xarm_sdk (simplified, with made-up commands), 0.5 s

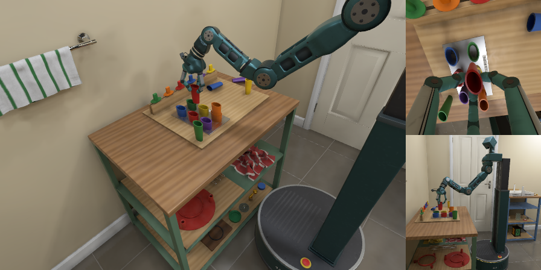R 604 172 152, 8 -2 -100, -64 -77 -4, 30, tips 0 -24 152, 21 12 153, -20 12 152. Base. Camera -109 806 679, 56 -52 -65, -71 -70 -6
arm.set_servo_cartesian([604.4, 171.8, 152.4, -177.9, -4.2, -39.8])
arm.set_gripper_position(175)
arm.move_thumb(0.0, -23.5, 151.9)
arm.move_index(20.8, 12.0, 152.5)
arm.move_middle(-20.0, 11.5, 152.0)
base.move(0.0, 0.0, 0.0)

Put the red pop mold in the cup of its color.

arm.set_servo_cartesian([566.2, 232.3, 146.5, -178.5, -4.2, -42.5])
arm.set_gripper_position(91)
arm.move_thumb(0.0, -16.1, 148.9)
arm.move_index(8.6, 5.5, 147.2)
arm.move_middle(-9.2, 5.2, 147.1)
base.move(0.2, 0.0, 0.0)
